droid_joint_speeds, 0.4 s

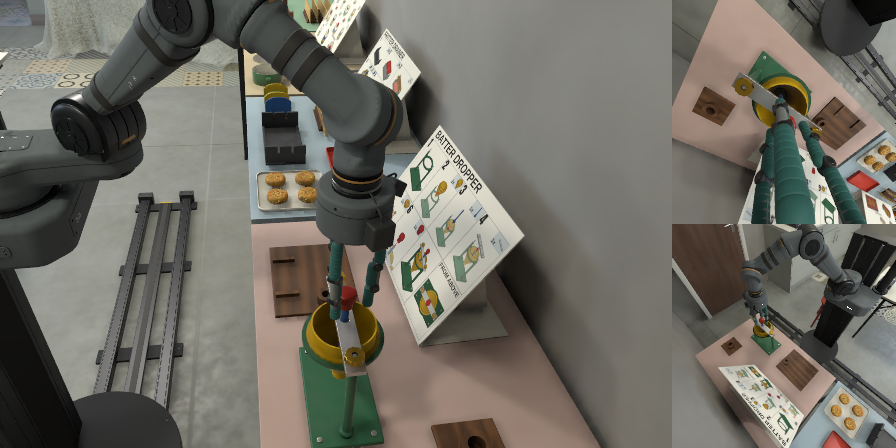R joints -6 40 38 83 -19 69 48, 565 -222 992, 0 0 -100, -98 18 0, 49. Torso joints 798. Base. Camera 426 -753 1541, 17 78 -60, 98 -18 5

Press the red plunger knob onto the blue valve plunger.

[0.06, -0.07, -0.10, -0.07, -0.07, 0.21, -0.06, 0.62, 0.000, 0.000, 0.000, 0.000]
